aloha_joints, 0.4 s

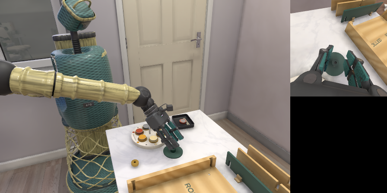R joints 114 6 71 107 68 50 74, 668 309 62, 49 43 -76, 66 -75 1, 42. Torso joints 407. Camera 1235 9 574, -86 28 -43, 33 94 -6
[1.998, 0.108, 1.247, 1.876, 1.181, 0.873, 1.298, 0.37, 0.407]

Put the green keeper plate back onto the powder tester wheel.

[1.971, 0.096, 1.227, 1.880, 1.129, 0.875, 1.342, 0.35, 0.407]
